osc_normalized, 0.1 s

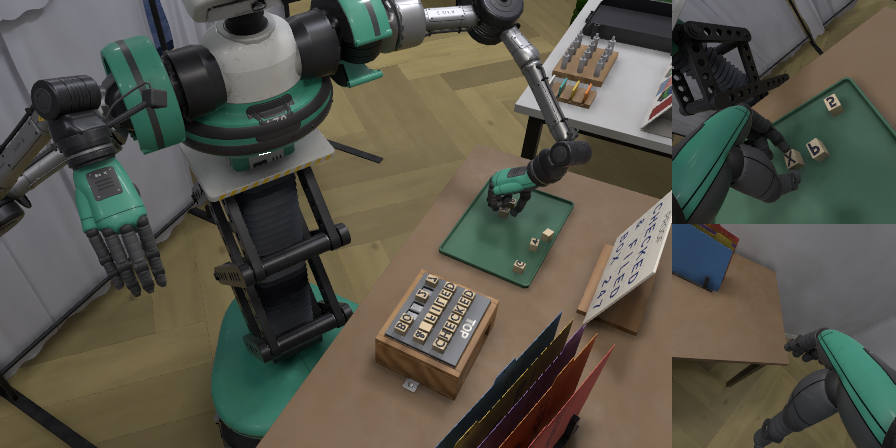R 352 -301 366, 0 0 -100, 100 0 0, 96, tips 15 -12 123, 21 106 124, 4 106 125, -13 107 122, -28 104 102. L 284 444 30, 1 0 -100, 84 54 1, 14, tips 15 -26 124, 15 -67 126, 6 -43 74, -10 -40 66, -22 -39 59. Base. Camera 983 -316 954, -64 31 -70, 48 88 -5

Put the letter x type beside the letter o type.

[0.000, 0.000, 0.000, 0.000, 0.000, 0.000, -1.00, 0.000, 0.000, 0.000, 0.000, 0.000, 0.000, 0.000, 0.000, 0.000, 0.000, 0.000, 0.000, 0.000, 0.000, 0.000, 0.000, 0.000, 0.000, 0.000, 0.000, 0.000, 0.85, 0.001, -0.011, 0.000, 0.001, 0.020, -0.005, 0.000, 0.000, 0.000, 0.000, 0.000, 0.000, 0.000, 0.000, 0.000, 0.000, 0.000, 0.000]
